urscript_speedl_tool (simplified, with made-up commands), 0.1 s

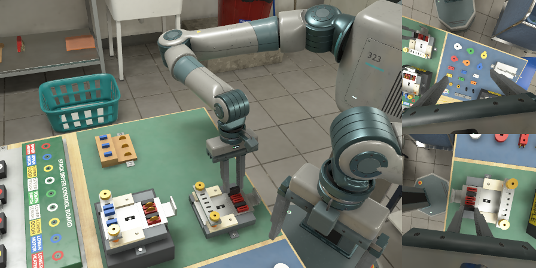R 133 793 685, 12 99 -12, -93 7 -36, 31. L 213 551 328, 0 100 0, 74 0 -67, 128. Base. Camera 845, 4 66 75, 100 -5 0

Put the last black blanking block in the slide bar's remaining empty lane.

right: speedl(in_tool([-0.004, 0.002, 0.022, 0.00, 0.00, 0.00]), a=5)
right: rq_move(213)
left: speedl(in_tool([0.000, 0.000, 0.000, 0.00, 0.00, 0.00]), a=5)
left: rq_move(0)
set_base([0.000, 0.000, 0.00])
